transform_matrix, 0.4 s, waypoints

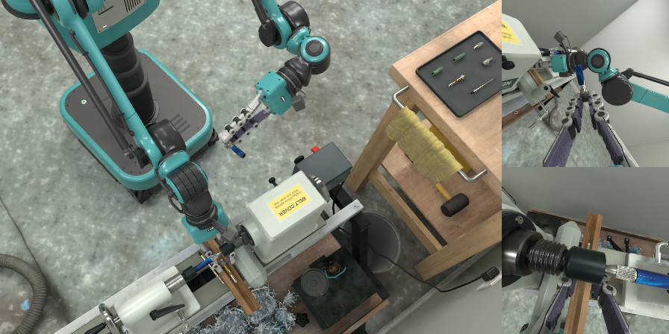R 831 -284 45, 48 -7 -88, -16 -99 0, 21. L 680 -121 231, -2 -96 -26, -38 -24 89, 11. Camera 1027 -471 1198, -25 32 -91, 70 71 5
right matrix: 0.864 -0.155 0.478 0.831 -0.137 -0.988 -0.074 -0.284 0.484 -0.002 -0.875 0.045; gripper: 0.021
left matrix: 0.924 -0.383 -0.019 0.680 -0.118 -0.236 -0.965 -0.121 0.365 0.893 -0.263 0.231; gripper: 0.011

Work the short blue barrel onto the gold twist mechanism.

right matrix: 0.864 -0.156 0.479 0.834 -0.137 -0.988 -0.075 -0.284 0.485 -0.001 -0.874 0.039
left matrix: 0.923 -0.383 -0.019 0.680 -0.117 -0.235 -0.965 -0.121 0.366 0.893 -0.262 0.232; gripper: 0.000
